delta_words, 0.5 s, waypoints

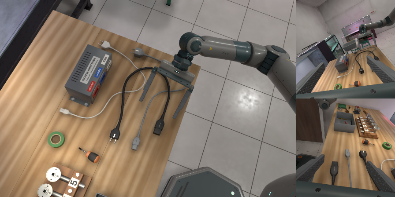R 120 938 317, -39 58 -72, -89 -4 45, 128. L -115 766 -55, 15 16 98, 93 31 -19, 128. Camera 1073, 8 93 35, 100 -9 0

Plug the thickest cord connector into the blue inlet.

R right 26 down 52 near 10 tipaway 3 ccw 6 tipright 3 L right 0 tipaway 0
